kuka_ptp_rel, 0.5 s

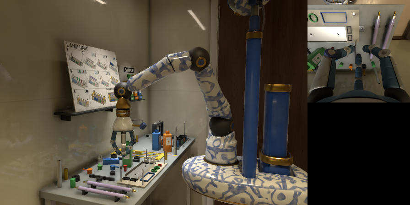R joints -70 28 -45 100 22 61 -42, 427 267 142, 0 0 -100, 51 86 0, 24, tips 0 -20 146, 17 10 147, -17 10 146. Torso joints 526. Base. Camera -36 1140 430, 35 -93 -8, -94 -35 0

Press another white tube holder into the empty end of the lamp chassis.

PTP_REL {A1 2.10, A2 0.82, A3 -3.04, A4 1.87, A5 2.10, A6 -4.74, A7 6.99}
GRIP(24.5)
SET_middle({middle_x -0.8, middle_y 1.0, middle_z 0.0})
